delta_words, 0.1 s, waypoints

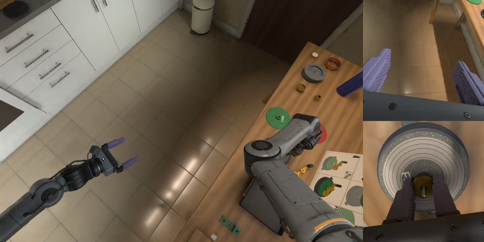R 500 877 189, 0 100 0, 76 0 -66, 29. L -219 711 154, 66 50 55, 66 -4 -75, 94. Camera 931, 0 93 37, 100 0 0

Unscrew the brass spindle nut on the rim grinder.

R right 0 ccw 35 close 29 L right 0 tipaway 0
